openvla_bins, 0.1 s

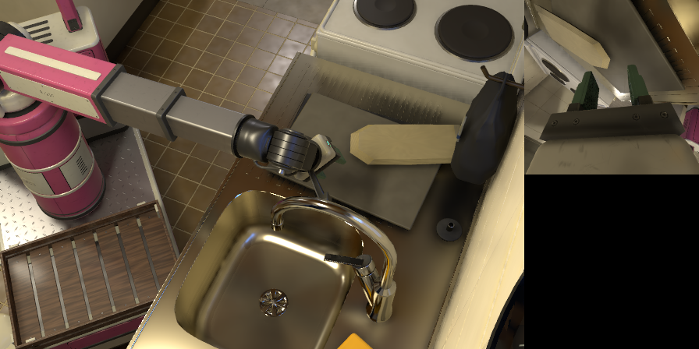R 145 -24 1487, 51 13 85, -74 57 36, 46. Camera 2163, -6 -53 -85

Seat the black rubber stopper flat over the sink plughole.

137 131 128 116 125 121 125
